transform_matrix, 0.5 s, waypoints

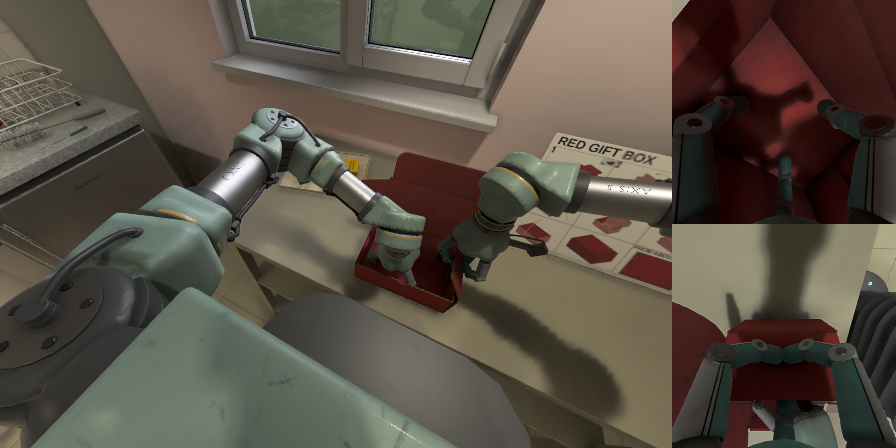R 450 -95 114, 0 -7 -100, -88 47 -4, 4, tips 0 -9 132, 7 3 132, -12 7 135. L 444 35 26, 31 -7 -95, 93 -19 31, 91, tips 0 50 146, 47 -24 146, -50 -28 146. Base. Head 27 52. Camera 89 34 594, 55 29 -78, 46 -89 0
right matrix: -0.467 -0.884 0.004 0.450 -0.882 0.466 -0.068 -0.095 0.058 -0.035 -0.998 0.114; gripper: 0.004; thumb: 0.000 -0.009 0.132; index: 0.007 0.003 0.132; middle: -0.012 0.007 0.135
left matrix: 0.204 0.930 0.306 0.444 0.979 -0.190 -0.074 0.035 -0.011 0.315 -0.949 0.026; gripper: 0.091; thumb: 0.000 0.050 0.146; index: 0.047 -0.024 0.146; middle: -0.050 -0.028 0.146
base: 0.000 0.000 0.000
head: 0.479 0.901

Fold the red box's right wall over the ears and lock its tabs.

right matrix: -0.466 -0.885 0.004 0.450 -0.883 0.464 -0.072 -0.092 0.062 -0.037 -0.997 0.113; gripper: 0.000; thumb: 0.000 -0.002 0.128; index: -0.002 -0.001 0.125; middle: 0.001 0.000 0.125
left matrix: 0.196 0.926 0.323 0.445 0.981 -0.185 -0.064 0.040 0.000 0.329 -0.944 0.010; gripper: 0.078; thumb: 0.000 0.051 0.147; index: 0.040 -0.033 0.148; middle: -0.029 -0.024 0.147
